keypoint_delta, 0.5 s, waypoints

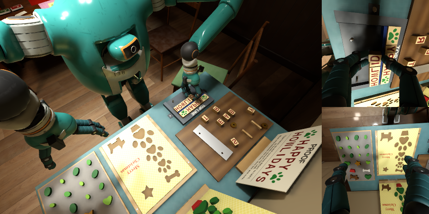R -233 399 127, 0 100 0, 78 0 63, 126, tips 0 -75 146, 12 74 147, -12 74 147. L 137 619 452, 15 97 -20, 61 -25 -75, 27, tips 0 22 146, 12 -22 147, -12 -22 147. Base. Camera 664, -2 85 53, 100 3 0

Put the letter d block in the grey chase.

R500500500 L505497495509496487491503509t500508500i500493500m500493500
